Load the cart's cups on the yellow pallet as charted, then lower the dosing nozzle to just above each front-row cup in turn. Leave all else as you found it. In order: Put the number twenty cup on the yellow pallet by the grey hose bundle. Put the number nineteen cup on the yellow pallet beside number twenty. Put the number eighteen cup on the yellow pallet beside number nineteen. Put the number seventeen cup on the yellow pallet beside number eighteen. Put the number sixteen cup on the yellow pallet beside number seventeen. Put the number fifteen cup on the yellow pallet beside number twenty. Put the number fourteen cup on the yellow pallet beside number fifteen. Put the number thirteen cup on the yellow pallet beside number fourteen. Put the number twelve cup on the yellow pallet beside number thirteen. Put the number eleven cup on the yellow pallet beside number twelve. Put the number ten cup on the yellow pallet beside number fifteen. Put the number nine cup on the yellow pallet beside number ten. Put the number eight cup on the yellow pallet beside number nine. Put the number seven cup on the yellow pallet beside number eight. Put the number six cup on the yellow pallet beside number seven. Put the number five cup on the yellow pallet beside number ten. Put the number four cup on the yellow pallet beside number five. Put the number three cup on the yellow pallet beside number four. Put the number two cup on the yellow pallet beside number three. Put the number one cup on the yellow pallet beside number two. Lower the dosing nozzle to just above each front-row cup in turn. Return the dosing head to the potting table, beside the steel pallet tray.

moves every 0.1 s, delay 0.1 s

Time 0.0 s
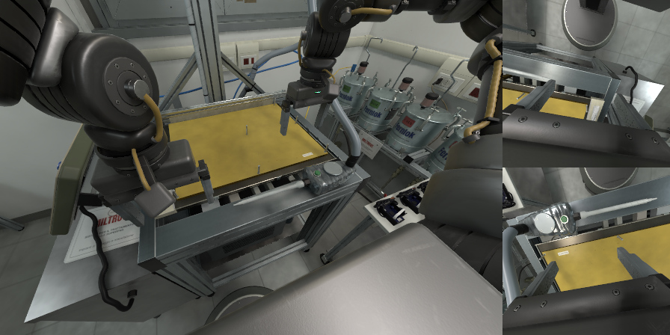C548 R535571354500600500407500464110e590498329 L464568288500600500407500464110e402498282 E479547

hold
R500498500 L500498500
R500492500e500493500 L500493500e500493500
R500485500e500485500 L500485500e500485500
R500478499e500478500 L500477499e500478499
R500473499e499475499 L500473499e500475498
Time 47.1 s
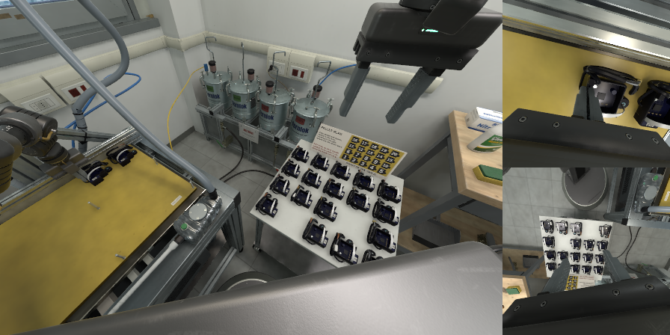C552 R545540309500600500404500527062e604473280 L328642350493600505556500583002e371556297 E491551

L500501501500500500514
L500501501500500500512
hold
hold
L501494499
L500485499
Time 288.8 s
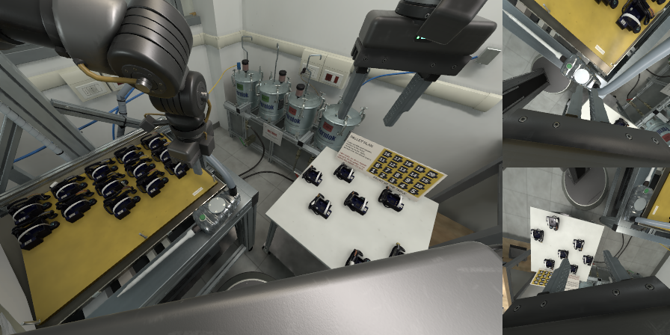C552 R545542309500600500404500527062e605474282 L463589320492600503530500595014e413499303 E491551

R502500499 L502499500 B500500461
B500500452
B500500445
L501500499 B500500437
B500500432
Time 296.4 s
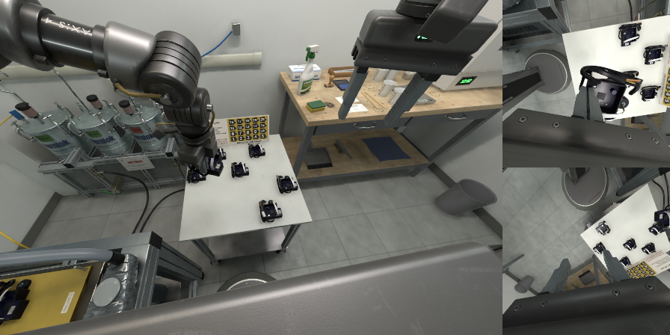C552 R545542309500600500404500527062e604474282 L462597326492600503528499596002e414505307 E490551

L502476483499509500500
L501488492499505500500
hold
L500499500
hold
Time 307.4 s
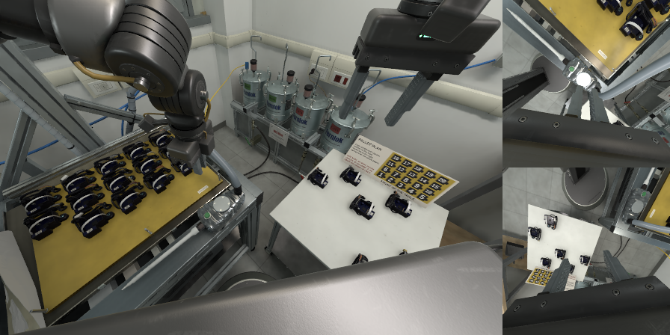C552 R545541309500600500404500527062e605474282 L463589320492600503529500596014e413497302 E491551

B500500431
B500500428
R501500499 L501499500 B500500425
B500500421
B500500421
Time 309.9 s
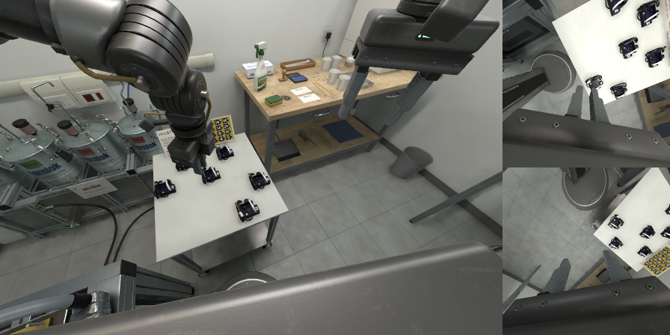C552 R545541309500600500404500527062e604474282 L463589320492600503529500596014e413497302 E490551

hold
hold
L499501501
L492507504500498500500
L483516509500495500500
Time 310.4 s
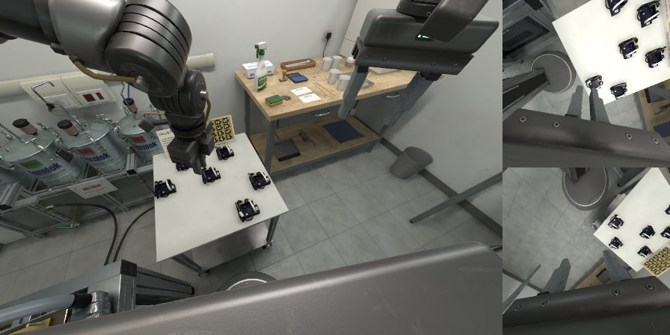C552 R545541309500600500404500527062e604474282 L463589320492600503529500596014e413497302 E491551

L471527517500491500500
L462536523500489500500
L456542526500487500500
L453544527500486500500
L452544528500486500500e474533505
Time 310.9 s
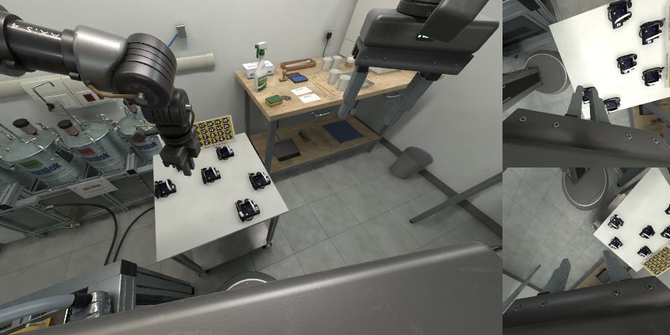C552 R545541309500600500404500527062e604474282 L449603329492600501514500599014e403508306 E491551

L452545528501486500500e477532503
L453545528501485500500
L453545527501485500500
L453545528501484501500
L454547527501484501500
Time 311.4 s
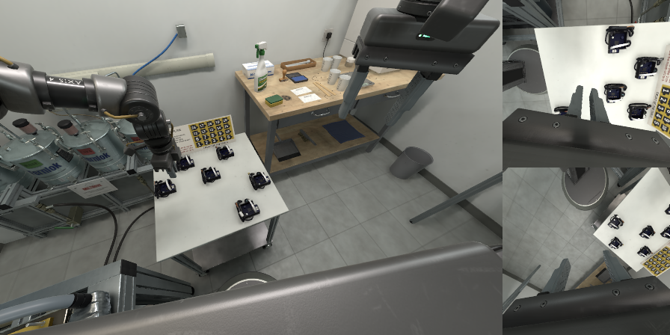C552 R545541309500600500404500527062e604474282 L425625343492600498488501599014e391526308 E491551

L459551525501486500500
L463554522501488500500e496550504
L469556519501492500500e503549505
L475554515501494500500e507549505
L484543511501496501500e509540502
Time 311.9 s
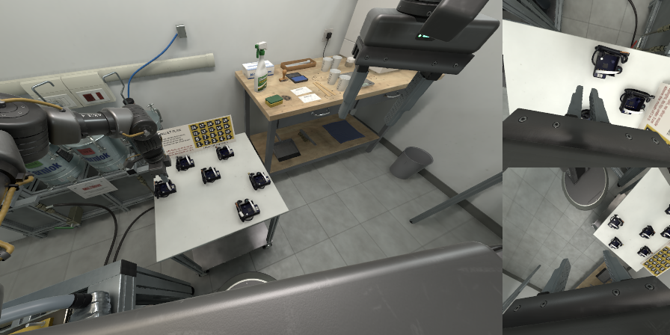C552 R545541309500600500404500527062e604474282 L405651355492600496467501594014e389548310 E490551

L491531506e507529500
L497516504501499500500e504516500
hold
hold
hold
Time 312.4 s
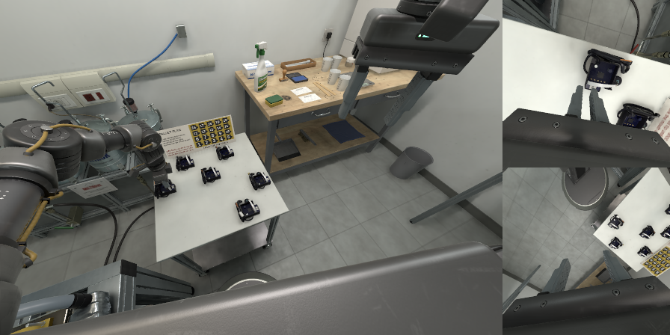C552 R545541309500600500404500527062e604474282 L400665358492600496463500593014e392561311 E491551

hold
hold
hold
L501499500
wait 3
L491503497
L483508493500501500500
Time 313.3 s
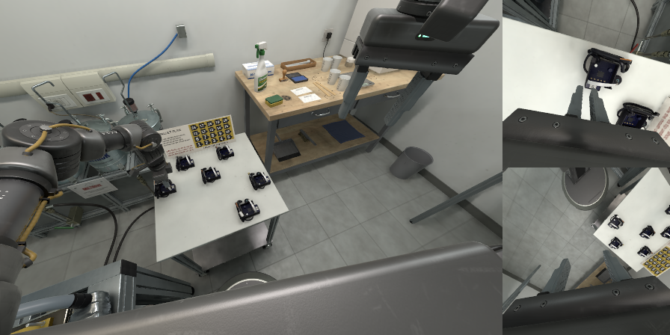C552 R545541309500600500404500527062e604474282 L400665358492600497463500593014e392561311 E491551

L481515492
L485520494500501500500
L492524496
L498525499
L500523500
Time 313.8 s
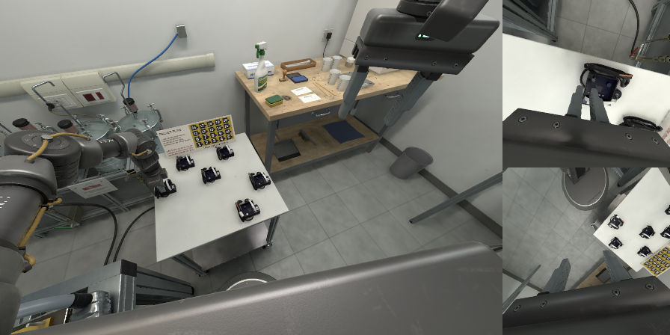C552 R545541309500600500404500527062e605474282 L393673355492600497464500593014e390566309 E491551

L500520500501500500486
L500512500
hold
hold
hold
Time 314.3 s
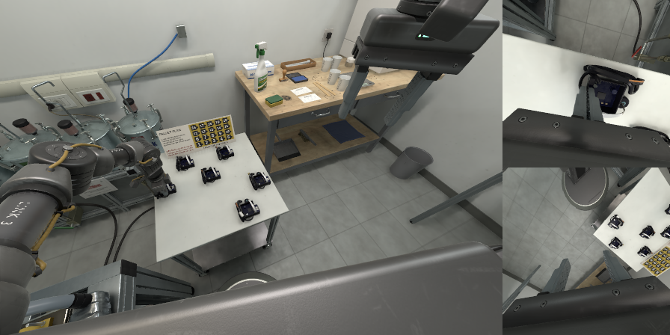C552 R545541309500600500404500527062e604474282 L393681355492600497464500593002e393573309 E491551

hold
L500488500
L500475501
L500456501
L500443499
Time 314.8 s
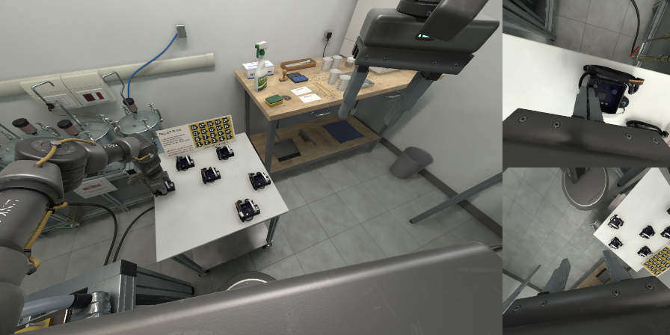C552 R545541309500600500404500527062e605474282 L393674355492600497464500593002e390569308 E491551

L501433500
L501430499499500500500
L505429498
L511430495499501500500e493452493
L524437488499506500500e497454493
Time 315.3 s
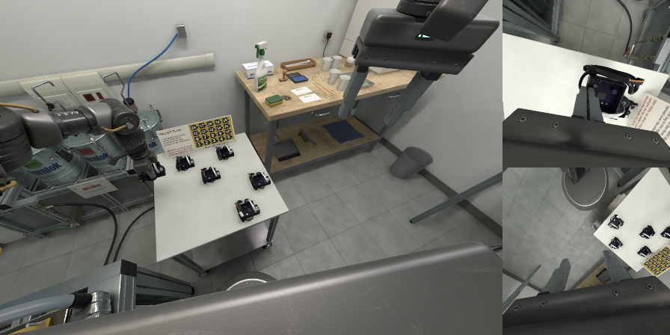C552 R545541309500600500404500527062e604474282 L395641355492600498464499593002e381547305 E491551

L537444482499512500500e503453494
L548454476499515500500e510457497
L554461473499516500500e515461499
L557466472499517500500e521460500
L558467472499517500500e525464502
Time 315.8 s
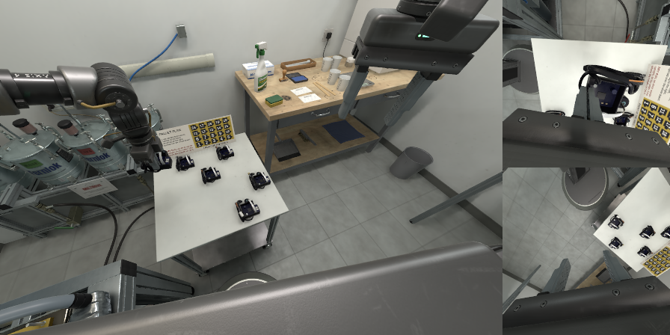C552 R545541309500600500404500527062e604474282 L415616345491600499485499599002e383525303 E491551

L558467472499517500500e527468502
L558467471499517500500e529472502
L558466471499517500500e537464499
L558467471499516500500e541461497
L555469473499516500500e539466496
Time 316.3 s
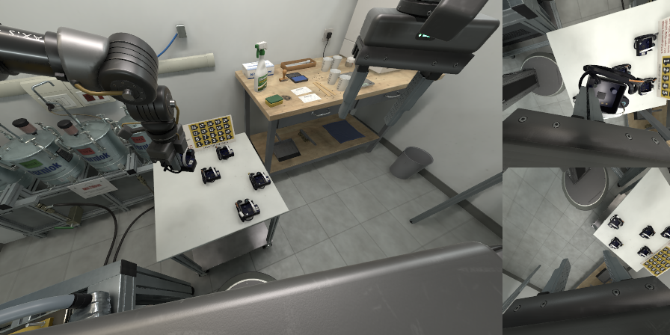C552 R545541309500600500404501527062e605474282 L444600331491600502515500599002e398508303 E491551

L550472475499514499500e535475496
L539478481499511499500
L526485487499508500500
L512492493
L504497497
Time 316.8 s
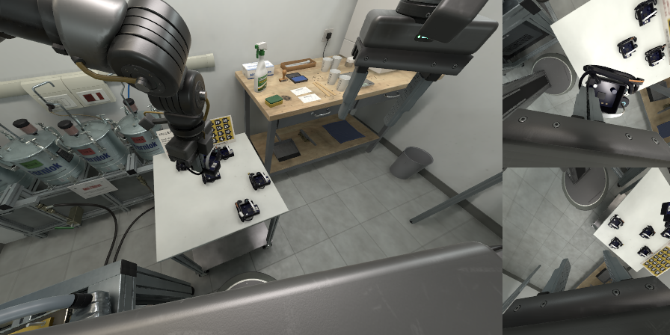C552 R545541309500600500404500527062e604474282 L463589321491600503534500594002e413496301 E491551

hold
hold
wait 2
B500500503
B500500510
L500500500 B500500518
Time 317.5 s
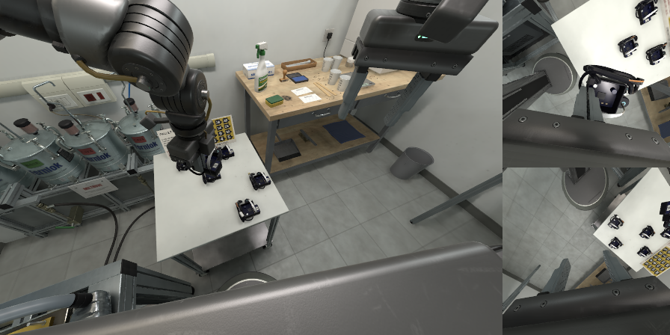C552 R545541309500600500404500527062e604474282 L463589320491600502534501594002e414496301 E490551

B500500526
R498500500 B500500533
L498500500 B500500539
B500500545
B500500551
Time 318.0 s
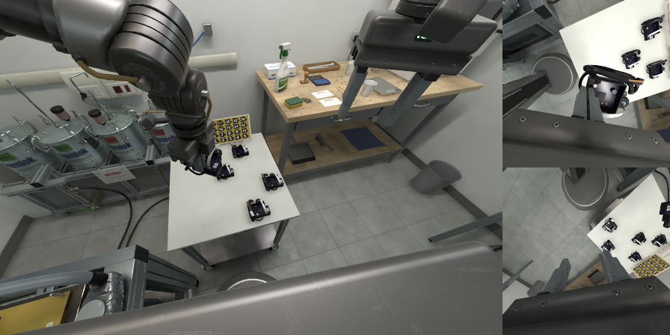C552 R545541309500600500404500527062e605474280 L463589320491600502534501594002e416496303 E490551

R499499500 B500500557
B500500562
B500500567
L499499499 B500500571
B500500574
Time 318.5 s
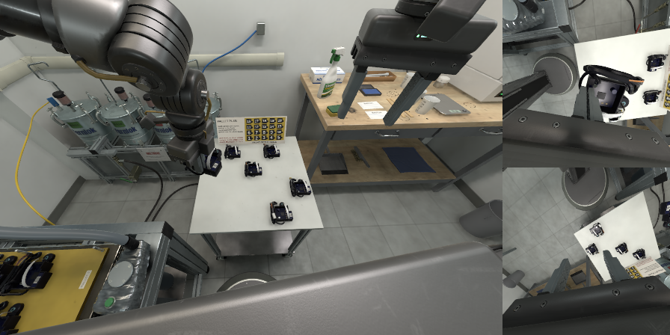C552 R545541309500600500404500527062e606474279 L463589320491600502534501594002e416496303 E490551

B500500577
B500500580
B500500582
R499500500 B500500581
B500500582
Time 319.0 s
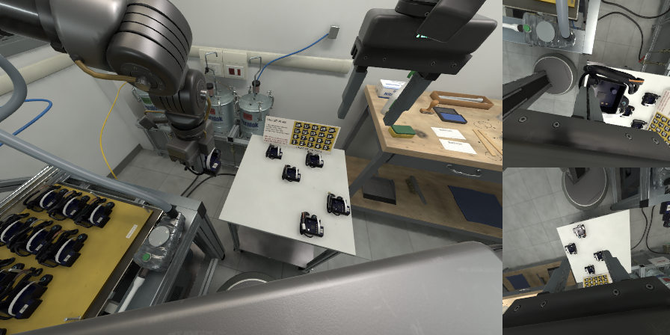C552 R545541309500600500404500527062e606474279 L463589320491600502534501594002e417496304 E491551

B500500582
B500500581
B500500580
B500500577
B500500574
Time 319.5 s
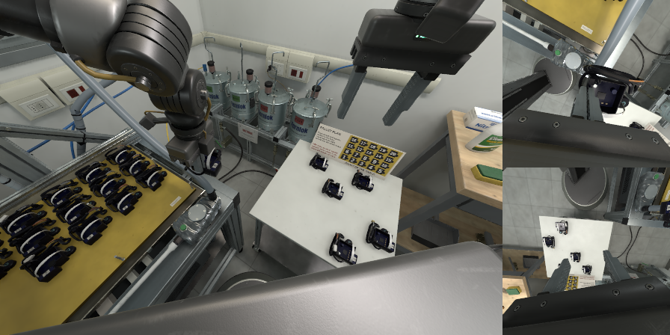C552 R545541310500600500404500527062e606474279 L463589320491600502534501594002e417496303 E491551

B500500571
B500500567
B500500562
B500500557
B500500551
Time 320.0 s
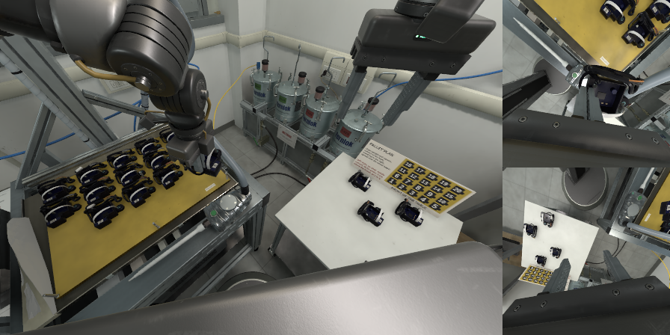C552 R545541310500600500404501527062e606474280 L463589320491600502534501594002e416496303 E491551

R501500499 L501500500 B500500544
B500500538
B500500532
B500500525
B500500518
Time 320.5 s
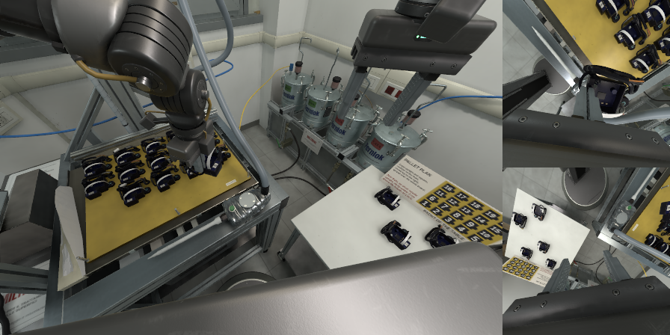C552 R545541309500600500404501527062e605474281 L463589320491600502534501594002e415496302 E491551

R501500499 L501499500 B500500510
hold
hold
L501500500
hold
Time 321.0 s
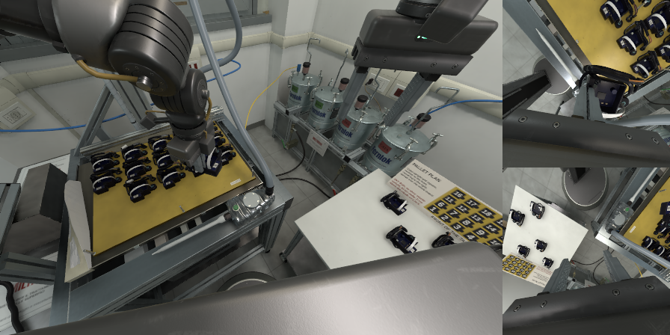C552 R545541309500600500404500527062e604474282 L463589321491600502534501594002e414496301 E491551

hold
hold
hold
hold
L490503500500503500500
L477507499500507500500
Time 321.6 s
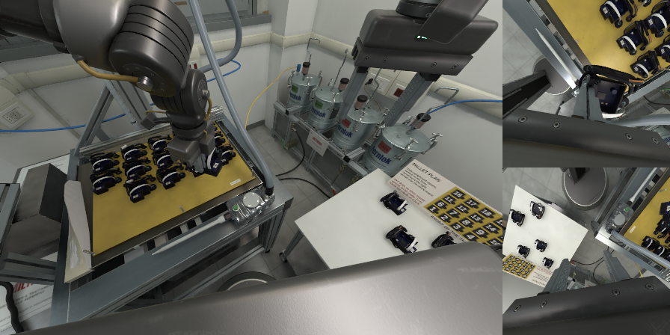C552 R545541309500600500404500527062e604474282 L463589321491600502534501594002e414496301 E491551

L460512499500510500500
L447515499500513500500
L439516499500514500500e447511484
L436516498500514500500e445512479
L434515498501513500500e444514475
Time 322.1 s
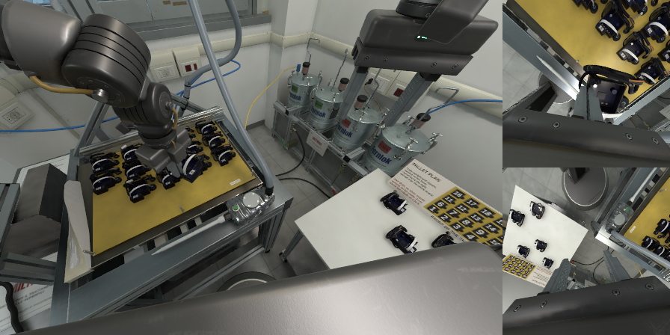C552 R545541309500600500404500527062e605474282 L443595321492600504550501587002e396500297 E491551

L433515498501513500500e446518472
L433515498500512501500e449518469
L433515498500511501500e453519467
L434514499501510500500e456520464
L434514499501511500500e460521463
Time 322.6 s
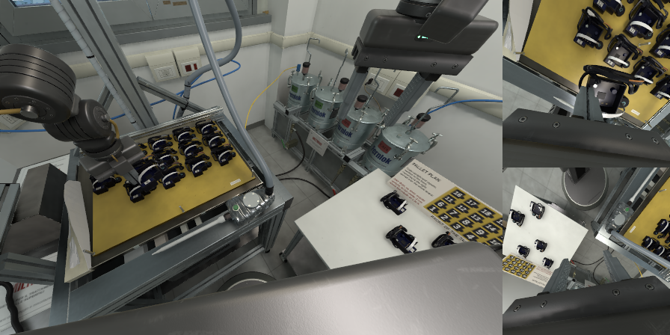C552 R545541309500600500404500527062e605474282 L410603320494600505568500574002e369509283 E491551

L433514499500511501500e465521464
L433514498500510501500e470521466
L433514499500510501500e474519467
L435515499501511500500e477523470
L441520499501510500500e481527477
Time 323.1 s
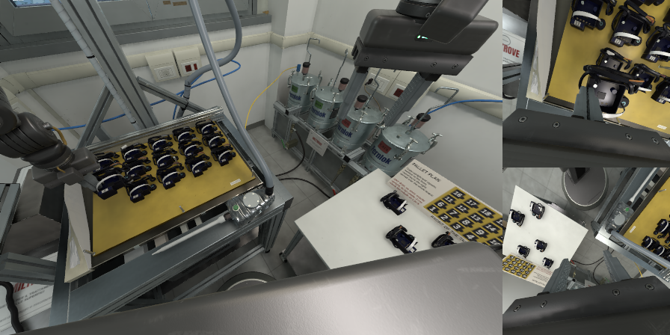C552 R545541309500600500404500527062e605474282 L376610319495600506580500560002e352519266 E491551

L449529499501509501500e485531485
L466542501e490537496
L483552501e493538501
L495552501e497535506
L500544501e499529506
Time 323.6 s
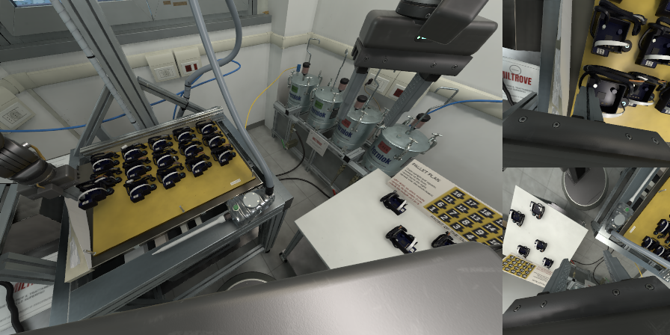C552 R545541309500600500404500527062e605474282 L355628319496600507587500550002e345536259 E491551

L501530502e500521505
L501519501
L501509501
hold
hold
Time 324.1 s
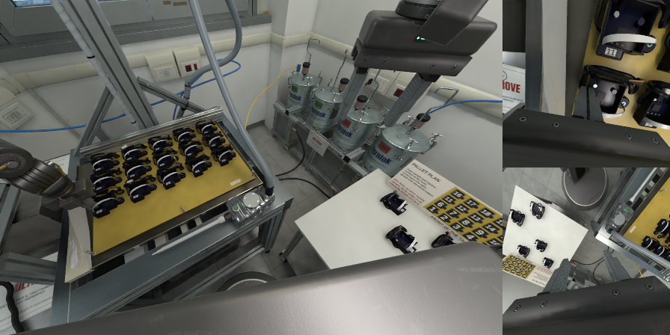C552 R545542309500600500404500527062e605474282 L354642319495600508587500550002e344545261 E491551

hold
hold
L500500500
hold
hold
hold
L500500500
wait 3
L500500500500500500515
L500500500500500500512
hold
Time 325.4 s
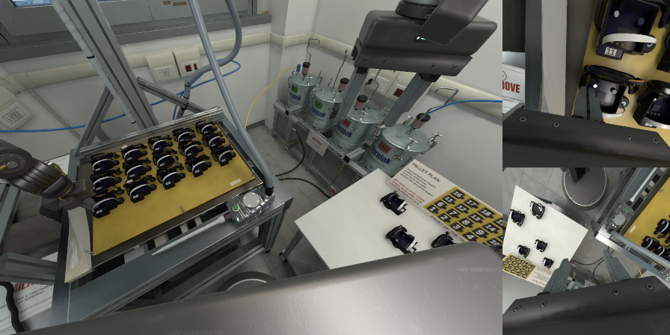C552 R545542309500600500404500527062e605474282 L354642319495600508587500550002e344545261 E491551

hold
L500497500
L501489500
L502476501
L502460500
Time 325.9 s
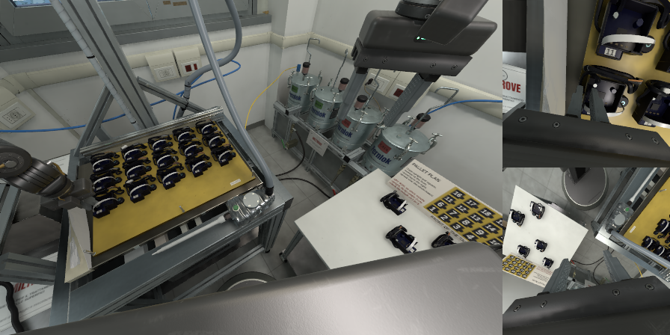C552 R545542309500600500404500527062e605474282 L354641319496600508587500550014e344544261 E491551

L503448501
L508449500499501499500
L514456500499500499500e503478499
L520470500499495500500e505479504
L526480500499491500500e508480510
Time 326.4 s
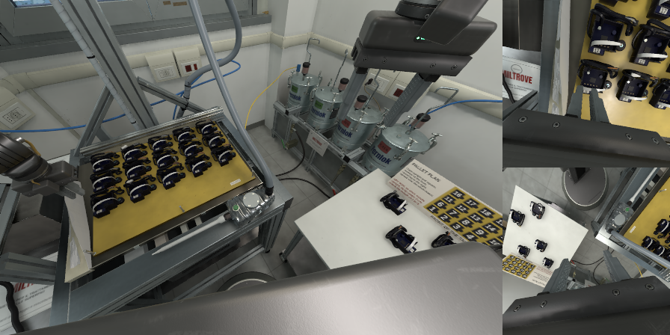C552 R545542309500600500404500527062e604474283 L356621320496600508587499550014e344535258 E491551

L540485501499487500500e512479518
L554486501500485500500e517475524
L564485501500483500500e521475530
L568485501500482500500e528473536
L568485501499482499500e534470538
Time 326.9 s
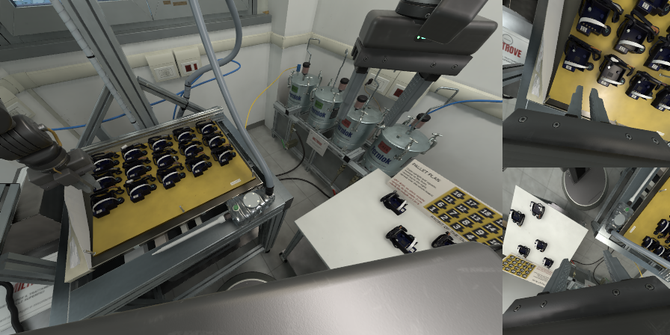C552 R545541309501600500404501527062e605474282 L379610320494600507573500568014e351524267 E491551

L568485501499482499500e539471539
L568485501500482499500e541477538
L568485501500481499500e545481538
L566485500499480499500e547482535
L562486500499480499500e547483531
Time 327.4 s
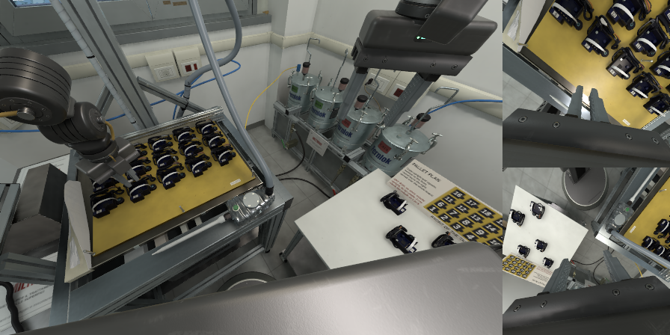C552 R545542309501600500404501527062e604474282 L413602320492600505548500588014e370511286 E491551

L551488500500483499500
L544489501500485499500
L546488500500485499500e543480512
L552485501500484500500e550476511
L556483501500483500500e552481511
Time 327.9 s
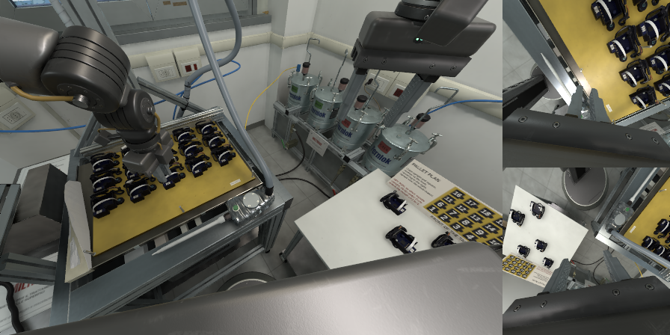C552 R545542309500600500404501527062e605474282 L439596320492600502520500598014e392503297 E490551

L555484500499483500500
L542487500499485499500
L528491500500489499500
L512496500
L503499500
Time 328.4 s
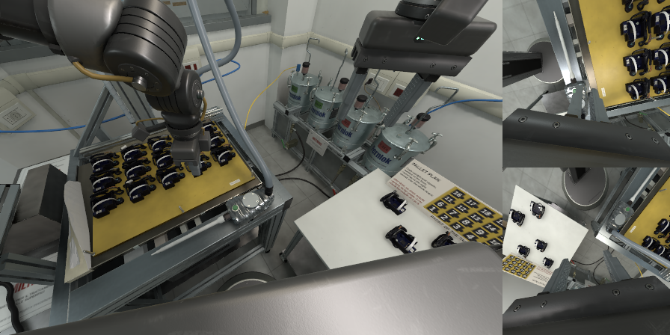C552 R545542309500600500404500527062e604474282 L462589320491600499494500600014e412497301 E490551

hold
L500500500500500500500
hold
B500500499
B500500495
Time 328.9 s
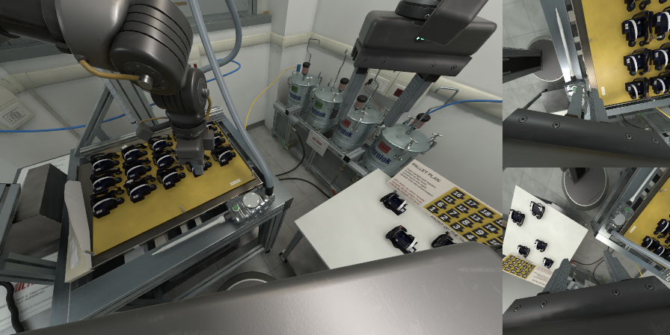C552 R545542309500600500404500527062e604474282 L463589320492600499492500600014e414497302 E491551

B500500490
B500500484
B500500480
B500500475
L501500500 B500500470
